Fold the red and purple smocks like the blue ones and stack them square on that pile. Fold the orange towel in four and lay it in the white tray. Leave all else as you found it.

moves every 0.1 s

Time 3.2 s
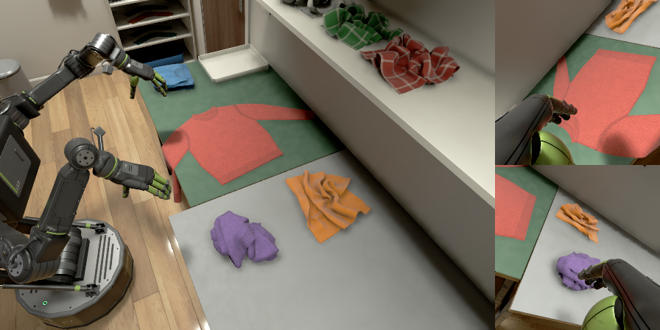C549 R427690390500600500599500517096t515488623i521606624m504606625r487607622l472604602e370689337 L408687499501600500401501484096t515512623i521394624m504394625r487393622l472396602e335681536

R499499500 L499499500
R499496500 L499497500
R499490500e500492500 L499491500e500492500
R499483500e500484500 L499482500e500483500
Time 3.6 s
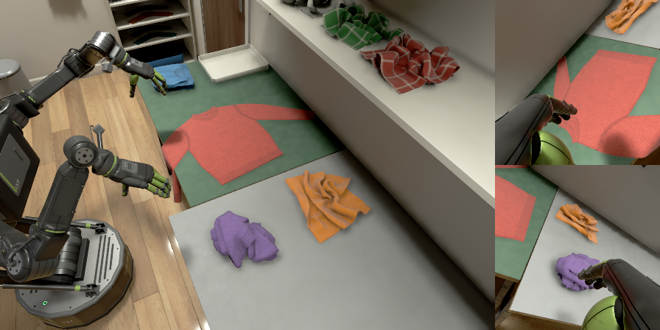C549 R427687390500600500599500517096t515488623i521606624m504606625r487607622l472604602e370688337 L408684499501600500401501484096t515512623i521394624m504394625r487393622l472396602e335679536

R499477500e500479500 L499476500e501478499
R499473499e500476502 L499473500e501477498
R499475500e500478502 L499475500e501479498
R498481500e500483501 L498481500e501483500
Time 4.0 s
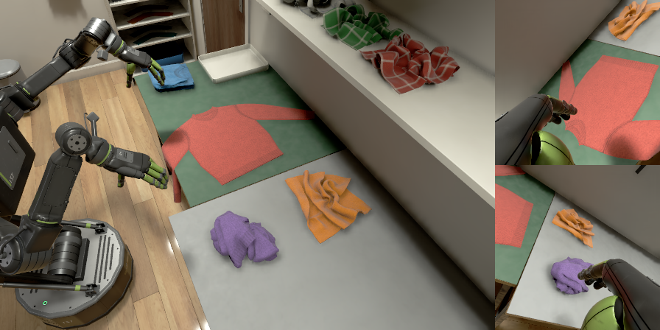C549 R427677390500600500599500517096t515488623i521606624m504606625r487607622l472604602e370678337 L408674499501600500401501484096t515512623i521394624m504394625r487393622l472396602e335669536

R499481500e500482500 L499481500e501482500
R499480500e500481500 L499480500e500480500
R499480500e500481500 L499480499e500481500
R498480499e500481500 L498480499e501481500
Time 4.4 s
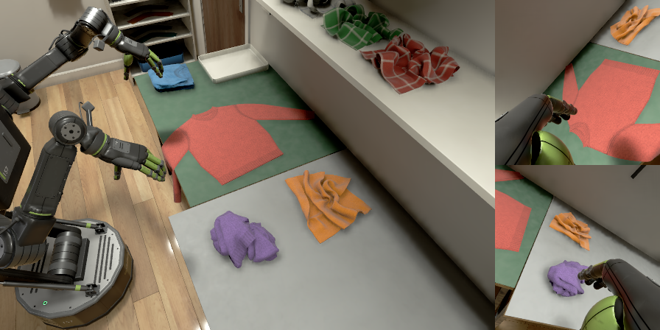C549 R427668390500600500599500517096t515488623i521606624m504606625r487607622l472604602e370669337 L408665499501600500401501484096t515512623i521394624m504394625r487393622l472396602e335661536

R498483499e500483499 L498483500e500482501
R499490500e500489498 L499490500e499489502
hold
hold
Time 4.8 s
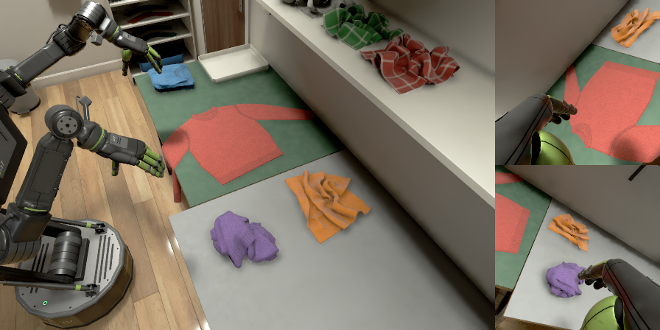C549 R427665390500600500599500517096t515488623i521606624m504606625r487607622l472604602e369664336 L408662499501600500401501484096t515512623i521394624m504394625r487393622l472396602e335656537

hold
hold
hold
B502501501
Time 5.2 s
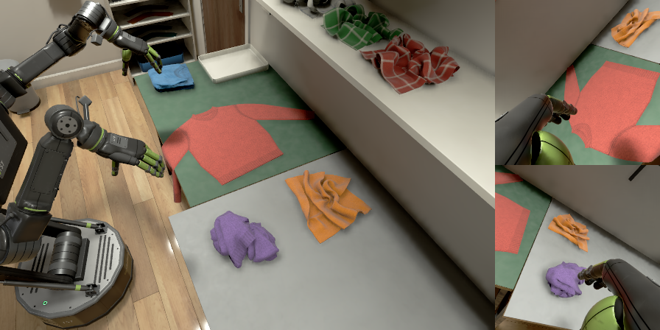C549 R427665390500600500599500517096t515488623i521606624m504606625r487607622l472604602e369664336 L408662499501600500401501484096t515512623i521394624m504394625r487393622l472396602e335656537

B508502504
B517504508
B525507512
B532510516
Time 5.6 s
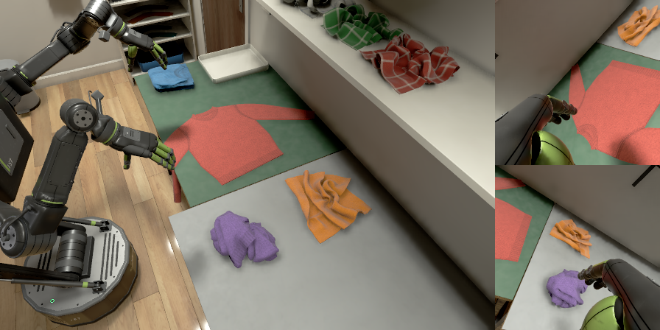C549 R436665397500600500598500520096t515488623i521606624m504606625r487607622l472604602e378664342 L413662505501600500402501481096t515512623i521394624m504394625r487393622l472396602e339656540

B539511519
B544513522
B548514524
B552515525
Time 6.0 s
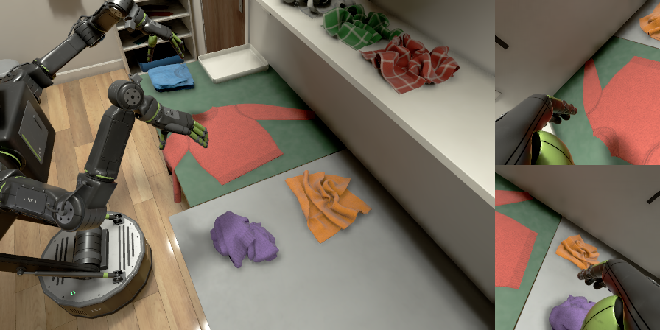C549 R457665418500600500596500527096t515488623i521606624m504606625r487607622l472604602e401664357 L427662524501600500403501474096t515512623i521394624m504394625r487393622l472396602e349656553

B555516526
B556517527
B556517528
B554516527
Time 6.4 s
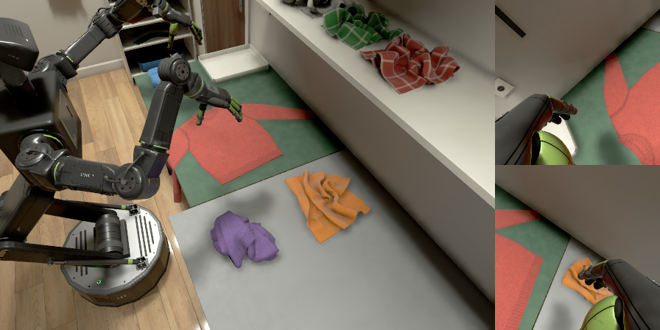C549 R480665445500600500594500535096t515488623i521606624m504606625r487607622l472604602e429664379 L441662548501600500406501466096t515512623i521394624m504394625r487393622l472396602e360656570

B551515525
B547514523
B543513521
B537510518
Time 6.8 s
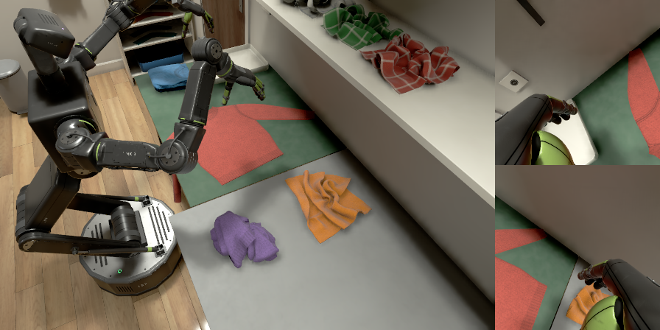C549 R497665468500600500591500541096t515488623i521606624m504606625r487607622l472604602e452664399 L451662568501600500408501460096t515512623i521394624m504394625r487393622l472396602e369656585

B530508515
B523507511
B515504507
hold
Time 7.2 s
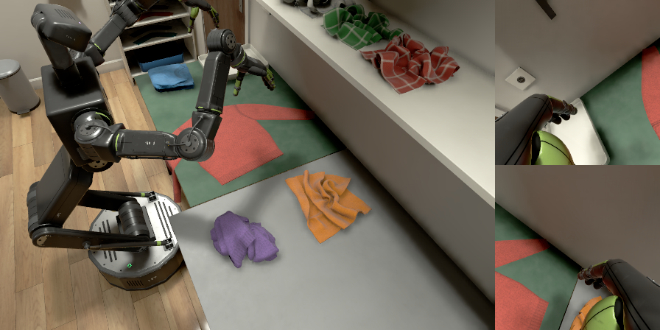C549 R504665479500600500590500544096t515488623i521606624m504606625r487607622l472604602e462664410 L455662578501600500410501457096t515512623i521394624m504394625r487393622l472396602e373656593

hold
L498498497
hold
hold
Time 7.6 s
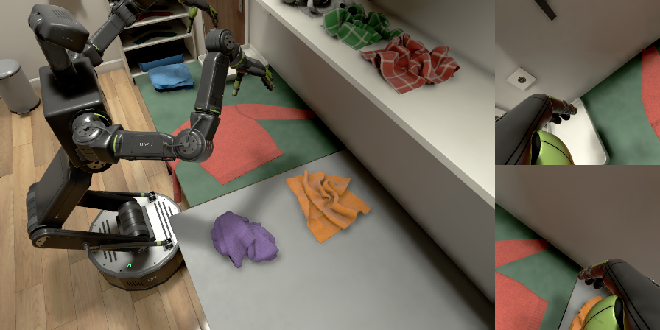C549 R503664477500600500590500544096t515488623i521606624m504606625r487607622l472604602e462664410 L454662577501600500410501457096t515512623i521394624m504394625r487393622l472396602e374656593

hold
hold
hold
hold
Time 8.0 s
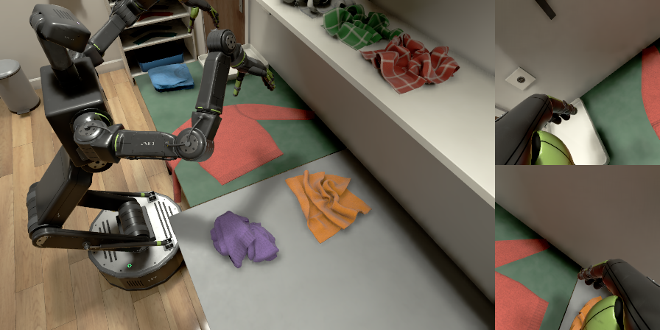C549 R503665478500600500590500544096t515488623i521606624m504606625r487607622l472604602e463664410 L455662577501600500410501457096t515512623i521394624m504394625r487393622l472396602e374656593

hold
R496502510500498500500t500503501i500497501m500496500r500497500l500498501e500497503 L495502493500499500500t500497501i500503501m500504500r500504500l500502501
R493505522500496500500t500512501i500488501m500488500r500488500l500491505e501495509 L491506486500497500500t500489501i500512501m500512500r500512500l500509505
R490509534500495500500m500488500r500488500l500492504e502496517 L486511479500496500500t500488501m500512500r500512500l500508504
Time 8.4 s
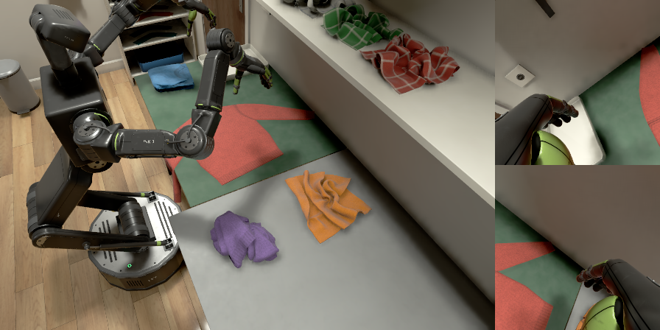C549 R502667484500600500588500547087t515496625i521597626m504598625r487599622l472599605e463663412 L452664573501600500411501455087t515505625i521403626m504402625r488401622l472401605e373656593

R487512542500493500500t500512500i500489500m500488500r500489500l501493503e503500524 L483514474500495500500t500488500i500511500m500512500r500512500l501507503
R486514544500492500500t500510500i500491500m500489500r500490500l501492503e503506527 L482517473500495501500t500489500i500509500m500511500r500511500l501509503
R487516542500493500500t500511501m500496500r500493500e503508528 L482518473500495501500t500489501i500506501m500504500r500507500l500505502e498500501
R488518541501493500500t500504500i500497500m500496500l499497501 L483519472499495500500t500496500i500503500m500504500l499502501e496495501
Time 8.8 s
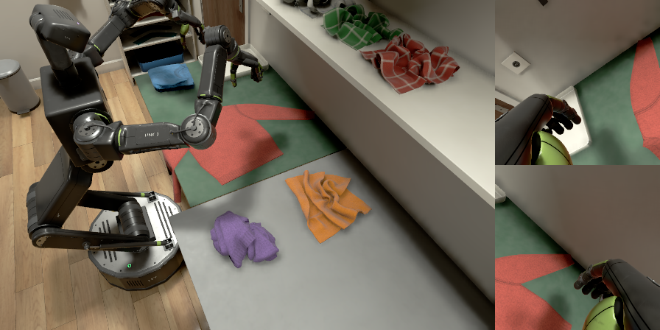C549 R496674504500600499582501557063t515509625i521586626m504588625r488587622l473588610e464664424 L445672561501600501415501448063t515491625i521413626m504412625r488413622l473413610e372658594

R489519539501493500500t501513499i500495500m500497500r500498500 L484519473499495500500t500488500i500505500m500503500r500501500e497491499
R489521537500493499500t502526496i500488499m500492499 L485522474500496501500t501474496i500513499m500508499e500493498
R489522535500493499500t500505500i500496500m500497500 L487522475500496501500t500497500i500501500m500502500e502493497
R490522532501494500500t499488501i500504500m500502500 L488523476500496500500t500512500i500496500m500498500l500498499e504493496
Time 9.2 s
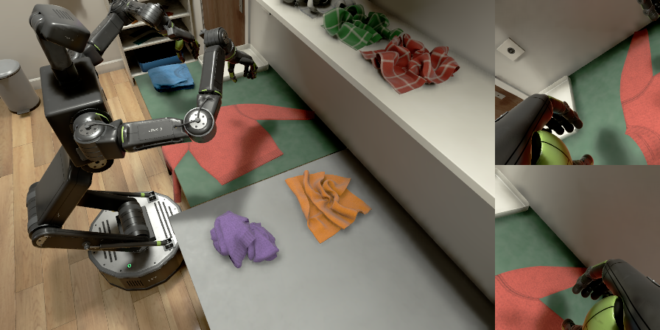C549 R492683520500600499576500565043t516523624i521579625m504582625r488586622l473585610e464668435 L439682550500600500418500442044t515478624i521419626m504417625r488414622l472412610e371654594

R491523531501494500500 L488524476500496500500i500493500e508497495
R492524529500493500500m500502500 L488525477500496501500m500498500e511499494
R493526527500493500500 L489526478500496501500t500503500l499498499e511495493
R494525525501494500500 L491526479500496500500l499498499e513497492
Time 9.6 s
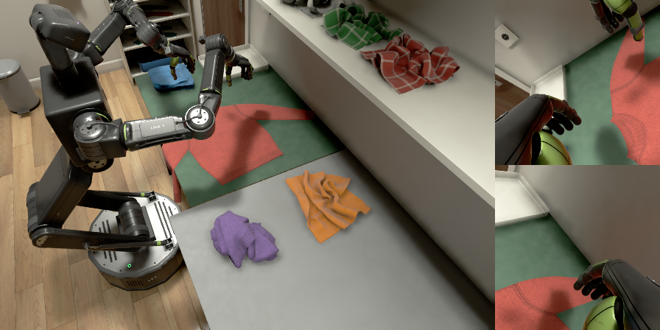C549 R489695533500600499569501573061t515509625i521585625m504585625r488586622l473585610e463673444 L434694540500600500422500437062t515492625i521415626m504415625r488414622l473414610e375652591

R493526524501494500500 L492527478500496500500e517502491
R494527522501495499500l500503499 L492528479500496500500l500498499e517499489
R495528520500495499500 L493528481500497500500l499496499e517498487
R496528517500494500500 L495528482500497500500l499496499e519505488
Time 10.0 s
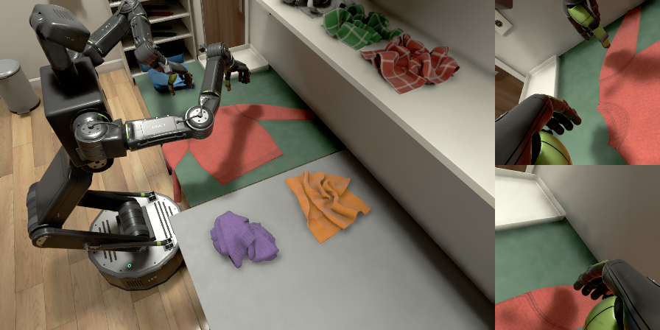C549 R487707543500600499562501578062t515508625i521585625m504585625r488586622l473586610e461679451 L431707532500600500426500433062t515492625i521415626m504415625r488414622l473413610e383652586

R497529516501494500500 L495530482500497500500e522512487
R497531514501495500500 L496532482500497500500l500498499e522512486
R497533513500495499500 L497533483500497500500e521506483
R498535511500496499500 L497535485500497500500e521509482
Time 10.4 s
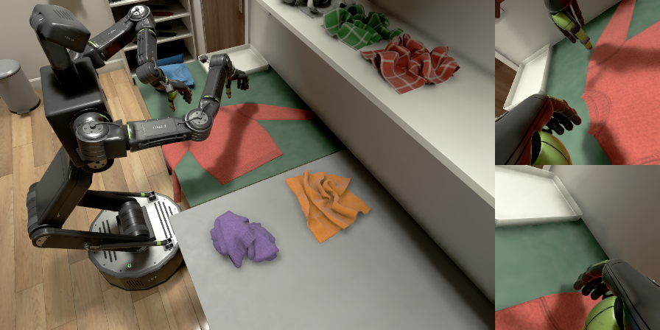C549 R486722550500600499556500583062t515508625i521585625m504585625r488586622l473586610e458686455 L430722525500600500429500429062t515492625i521415626m504415625r488414622l473413610e393656579

R498536510501496500500 L497536486500497500500e520518485
R499535508501496500500 L498535487500498500500l499498499e518523486
R499531507500496500500 L499531489500498500500e515522487
R499522504 L499523492l499497499
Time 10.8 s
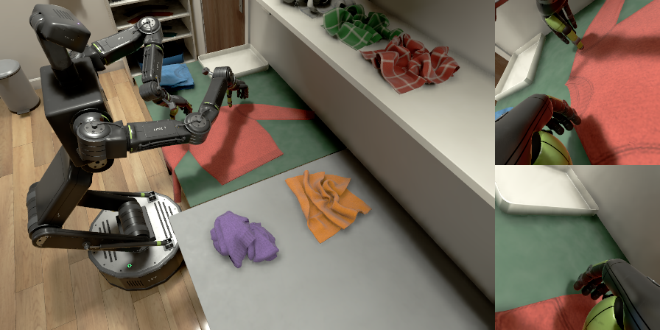C549 R486737554500600500551500586062t515508625i521585625m504585625r488586622l473586610e455693459 L430737519500600500432500427062t515492625i521415626m504415625r488414622l473415610e401664572

R499515502500499500500 L499516495
R499508500 L499508497
hold
hold
hold
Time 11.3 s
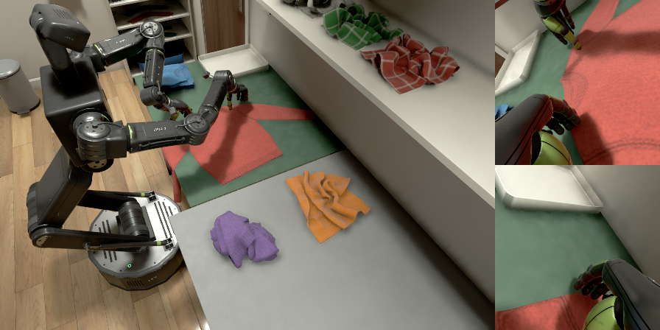C549 R486740554500600500550500586062t515508625i521585625m504585625r488586622l473586610e454695459 L430740519500600500432500427062t515492625i521415626m504415625r488414622l473415610e402668571

hold
hold
R499498499 L499498499
R499497498 L499497499
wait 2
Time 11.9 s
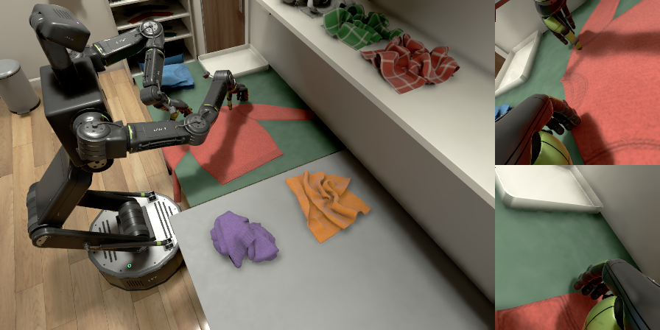C549 R486740554500600500551501586062t515508625i521585625m504585625r488586622l473586610e454695459 L429740518500600500432500427062t515492625i521415626m504415625r488414622l473415610e402667571

R499499500
L499500499
R499502500 L499502499
R499504499 L499505499
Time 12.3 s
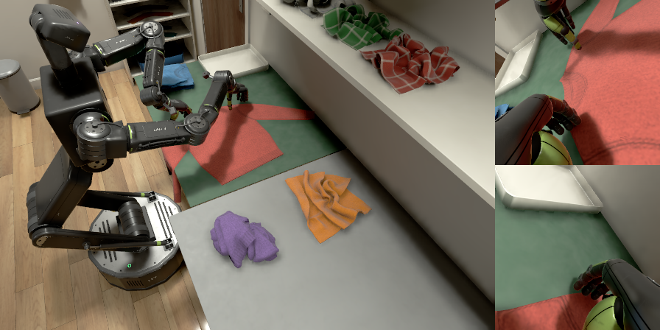C549 R486741554500600500550500586062t515508625i521585625m504585625r488586622l473586610e454695459 L429741518500600500432500427062t515492625i521415626m504415625r488414622l473415610e402668571

R499506499 L500506499
R499506499 L499506500
R499506499 L499506500
R499505499 L499505500
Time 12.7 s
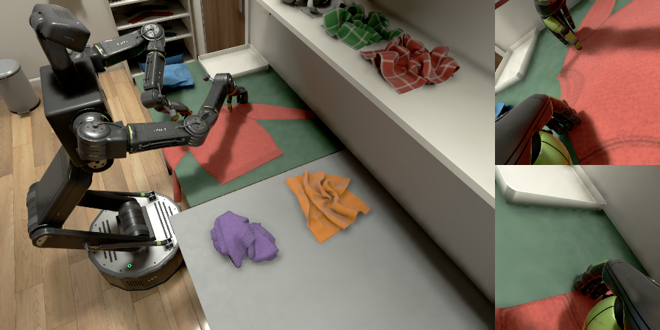C549 R486744554500600500550501586062t515508625i521585625m504585625r488586622l473586610e454696459 L429744518500600500432500427062t515492625i521415626m504415625r488414622l473415610e403670571

L499503499
hold
hold
hold
R500501499 L500501500
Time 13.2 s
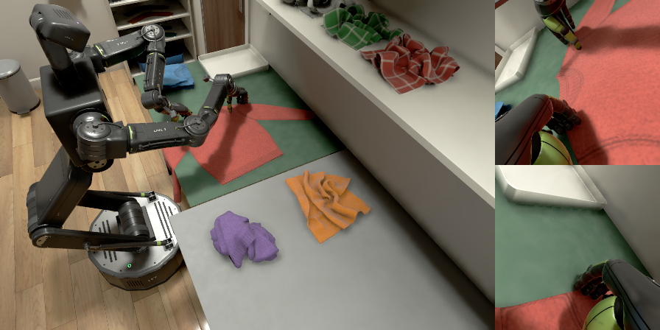C549 R486744554500600500550500586062t515508625i521585625m504585625r488586622l473586610e454697459 L429745518500600500432500427062t515492625i521415626m504415625r488414622l473415610e403671570

R500503499 L500502500
L499502499
hold
hold
Rt500500499
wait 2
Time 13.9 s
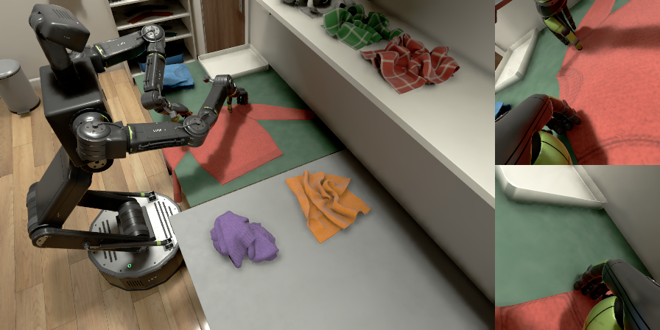C549 R486745554500600500550500586062t515508624i521585625m504585625r488586622l473586610e454697459 L429745518501600500432500427062t515492625i521415625m504415625r488414622l473415610e403671570

Lt499500500m500500501
Li501500500
R499500499500499500500
Rt500506501i500495500m500495501r500495500l499500499 Lt499495500i500505500m500505500r500505500l499499499
R499500500500500500500l499500499 Ll499499499
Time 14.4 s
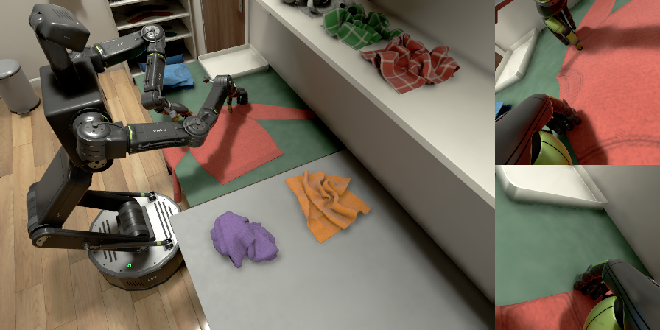C549 R486745554500600500550500587060t515509624i521584626m504585625r488585622l473585610e454697459 L430745518501600500432500427061t515491625i521415625m504415625r488415622l473415610e403671570

Rt500506500i500495500m500495500r500495500l499501499 Lt500496500m500505500r500505500l499499499
Rt500504500i500495500m500494500r500495500l499503498 Lt500496500i500505500m500505500r500505500l499497498
Rt500504500i500495500r500495500l499503498 Lt500496500m500505500r500505500
Rt500504500i500495500m500494500r500495500l499503498 Lt500496500i500505500m500505500r500505500
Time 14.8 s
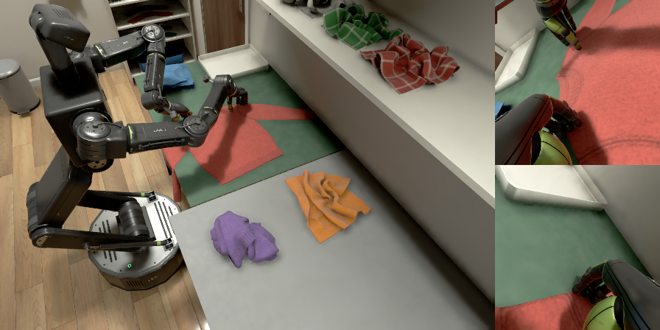C549 R486745554500600500550500587051t515514625i521577626m504582626r488578622l473582611e454697459 L430745519501600500432501427056t515489625i521419626m504418626r488422622l473417611e403671570

Rt500504500i500495500r500495500l499508498 Lt500496500i500505500m500505500r500505500l499492498
Rt500505500i500495500m500494500r500495500 Lt500496500i500505500m500505500r500505500
Ri500494500m500494500r500495500 Lt500495500i500505500m500506500r500505500
Rt500505500i500494500m500499500r500495500 Lt500495500i500505500r500505500l500498499
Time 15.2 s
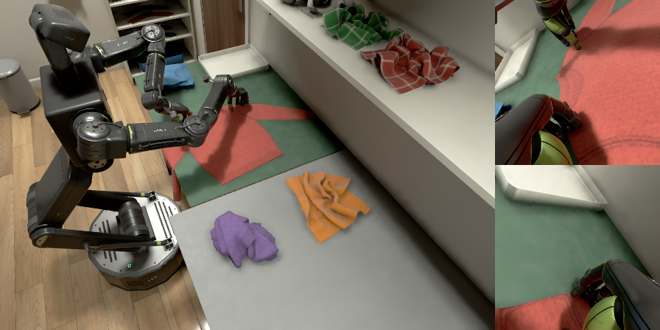C549 R486745554500600500550500587043t515517625i521571626m504579626r488572622l472590609e454697459 L430745519501600500432501427050t515486625i521422626m504420626r488428622l472410609e403671570

Rt500505500i500494500r500495500 Lt500495500i500506500m500502500r500505500
Rt500505500i500494500r500495500 Lt500495500i500506500m500501500r500505500
Rt500505500i500494500r500495500 Lt500495500i500507500r500505500
Rt500506500i500494500r500495500 Lt500495499i500508499r500505500
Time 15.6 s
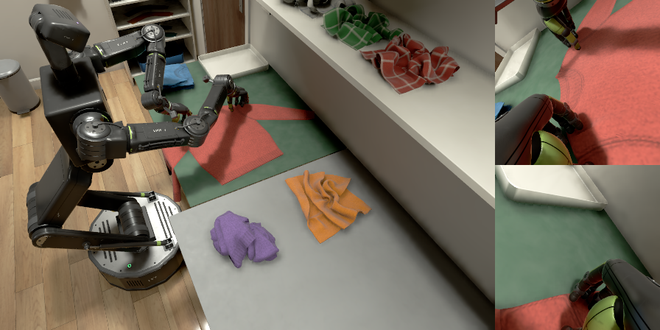C549 R486745554500600500550500587037t515520625i521564626m503579626r488565622l472590609e454697459 L430745519501600500432501427044t515481625i521424626m504420626r488435622l472410609e403671570

Rt500506499i500493499r500495500 Lt500495499i500503499r500505500
Rt500507499i500492499r500495500 Lt500495499r500505500
Rt500507499i500493499r500495500 Lt500497500r500505500
Ri500494500r500494500 Li500501500r500505500
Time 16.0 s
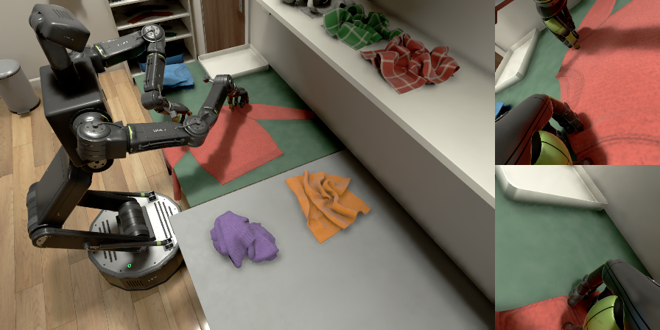C549 R486745554500600500550500587028t515525624i521557625m504579626r488559622l472590609e454697459 L430745519501600500432501427039t515477624i521425625m504420626r488441622l472410609e403671570

Ri500495500r500494500 Lt500497501r500505500
Rt500504500i500494499r500494500 Lt500497500i500501500r500505500
Ri500493498r500494500 Lt500496500r500505500
Rt500503500r500494500 Lt500494500r500505500
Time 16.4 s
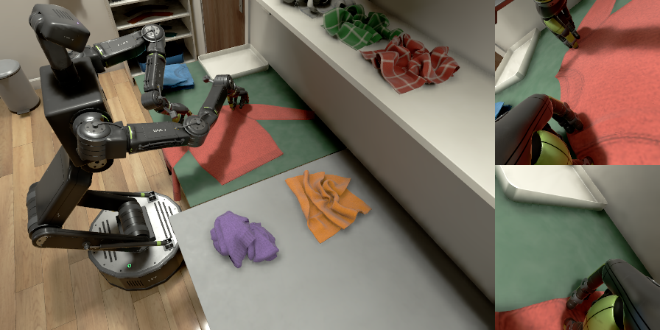C549 R486745554500600500550500587021t515529624i521551625m504579626r488552622l472590609e454697459 L430745518501600500432501427038t515475625i521424626m504419626r488447622l472410609e403671570

Rt500504500i500496499 Lr500506500
Rr500497499 Lt500494500i500501500
Rt500505500 Lt500493499
Rt500505500 L499502500t500492499m500501499
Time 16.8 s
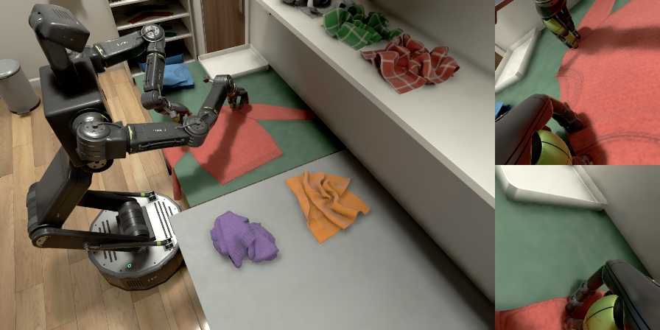C549 R486745554500600500550500587017t515531625i521547624m504580626r488547621l472590609e454697459 L429745518501600500432500427036t515473625i521424626m504419626r488453622l472410609e403671570

Rt500506499i500503501 Lt501489497i500505499m500504499r499483501l500503501
Rt500507499 Lt502475490i499514497m500508498r500476500
Rt500508499 Lt505463481i499523494m500512497l500504501
Lt504467481i499522494m501511498
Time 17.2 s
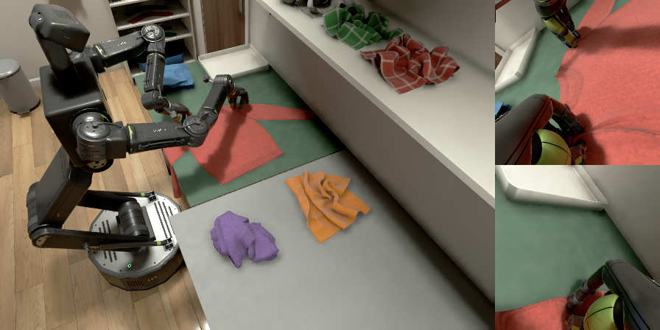C549 R486745554500600500550500587015t515535625i521550625m504580626r488547621l472590609e454697459 L430745518500600500432500427002t517448617i520435624m504426624r487432622l472413610e403671570

Rt501502499r499505501 Lt503480488i500516495m501509498r500499499
Rt502518493i499491496m501494498r500512500 Lt503483490i500518494
Rt504533484i498483492m501489497l501499500 Lt503483490i500519494m500506499r500503500l500501500
Rt506539476i497478488m501486496r500507500l501498501 Li499520493
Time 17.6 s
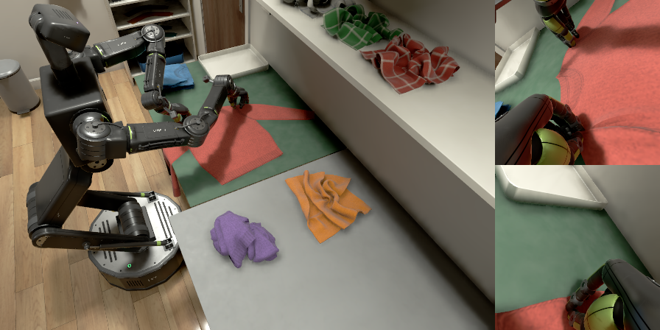C549 R486745554500600500550500587003t513543622i521549625m504575624r488556621l472590609e453697459 L429745518500600500432500427000t518444616i521434624m505431623r488431621l472415610e403671570

Rt507535479l501498501 Lt502482489m500507498r500502500
Rt508522486i498482490m500495499r500500501l500497501 Li499521493m500507498r500502500
Rt508514491i498487493r500499500l500499500
Rt504482511i501507504m499500503r500495500l500498499 Lt503482488
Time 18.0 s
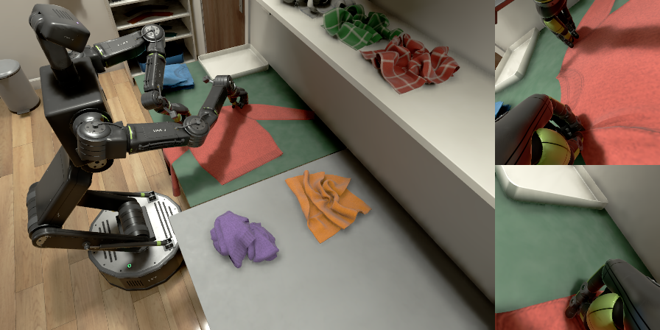C549 R486746554500600500550500587000t511560614i520540621m504568623r488558622l472586610e453697459 L429745518500600500432500427000t518444616i521433625m504432624r488434622l472415610e403671570

Rt504482510i501506503m500499503r500494500l500500499 Lm500507498r500501500
Rt505487508m500498502r500495500l500501499 Li499522492
Rt505496504m500496501r500494500l500503498
Rm500495500r500494500l500504498 Lt503481487m500507497
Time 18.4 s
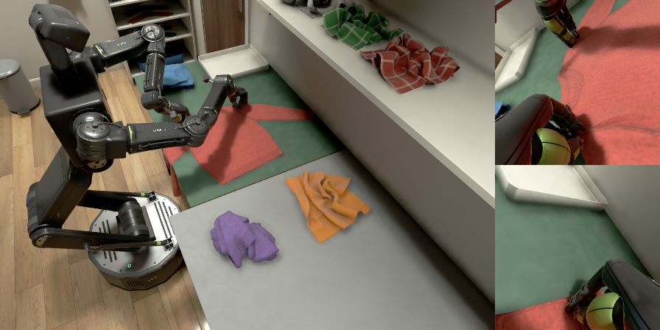C549 R486745554500600500550500587000t510550623i521546624m504566625r488551622l473582611e454697459 L429745518500600500432500427000t518444616i522433625m504432624r488435622l472415610e403671570

R499499499m500495500l500506498 L500499499500500500500
Rm500494500l500509498
Rm500494500 Lm500507498
Rm500494499
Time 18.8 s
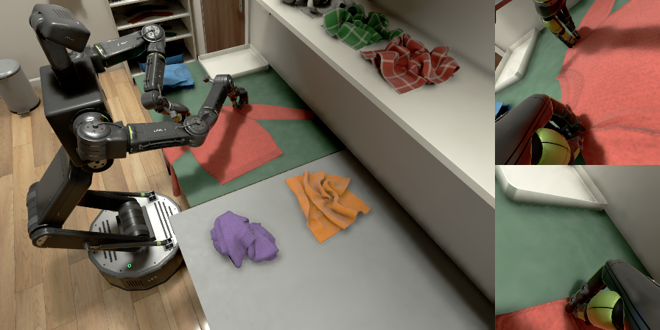C549 R486745554500600500550500587000t510550623i521547625m504562626r488547622l472587610e454697459 L430745518500600500432500427000t518444617i522433625m504432624r488435622l472415610e403671570

Rm500493499
Rm500493499 Lr500501500
R500499499m500493499 L499499500
R499497499m500492499 L499497500
